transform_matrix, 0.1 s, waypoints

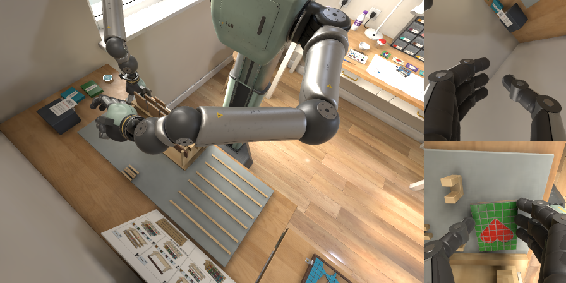R 383 -353 894, -1 0 -100, -100 -9 1, 53, tips 0 -37 145, 23 36 147, 0 33 147, -23 36 147. L 651 -112 1259, 2 -89 -45, 76 31 -58, 18, tips 0 19 145, 23 -16 147, 0 -17 146, -23 -16 146. Base. Camera 776 296 1742, -45 -23 -86, -60 79 11
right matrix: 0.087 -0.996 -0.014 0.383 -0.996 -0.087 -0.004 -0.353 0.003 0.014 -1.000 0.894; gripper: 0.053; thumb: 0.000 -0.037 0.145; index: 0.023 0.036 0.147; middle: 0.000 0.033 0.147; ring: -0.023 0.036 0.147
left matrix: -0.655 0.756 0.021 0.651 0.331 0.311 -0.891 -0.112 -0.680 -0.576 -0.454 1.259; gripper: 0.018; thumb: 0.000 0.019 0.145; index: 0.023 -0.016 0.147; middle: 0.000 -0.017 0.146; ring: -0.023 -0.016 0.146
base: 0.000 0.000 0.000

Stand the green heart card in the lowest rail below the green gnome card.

right matrix: 0.085 -0.996 -0.002 0.384 -0.996 -0.085 0.006 -0.353 -0.006 0.002 -1.000 0.893; gripper: 0.036; thumb: 0.000 -0.033 0.144; index: 0.023 0.034 0.146; middle: 0.000 0.030 0.146; ring: -0.023 0.034 0.146
left matrix: -0.653 0.757 0.020 0.651 0.339 0.316 -0.886 -0.112 -0.677 -0.572 -0.463 1.258; index: 0.023 -0.017 0.147; middle: 0.000 -0.017 0.147; ring: -0.023 -0.017 0.146
